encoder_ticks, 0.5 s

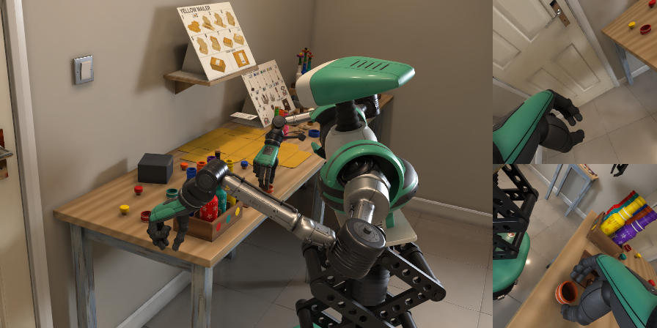R joints 96 128 -98 136 119 -59 -71, 277 -351 37, 0 0 -100, 42 91 0, 48, tips 15 15 125, 24 78 125, 6 78 125, -10 40 66, -21 39 60. L joints 68 77 -33 101 87 -75 -2, 552 379 192, 0 1 -100, -93 36 0, 13, tips 15 -33 124, 24 -61 125, 6 -61 125, -10 -40 66, -21 -40 59. Torso joints 150. Base. Camera 432 1471 822, -4 -93 -36, -100 2 5
3140,3499,933,3592,3399,1378,1245,48,15,15,125,24,78,125,6,78,125,-10,40,66,-21,39,60,2821,2925,1668,3196,3038,1199,2023,13,15,-33,124,24,-61,125,6,-61,125,-10,-40,66,-21,-40,59,150,0,0,2048

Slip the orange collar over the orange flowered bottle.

3143,3487,899,3585,3378,1400,1239,21,15,23,125,24,68,125,6,68,125,-10,40,66,-21,39,60,2822,2925,1669,3197,3039,1198,2024,13,15,-33,124,24,-61,125,6,-61,125,-10,-40,66,-21,-40,59,149,0,0,2048
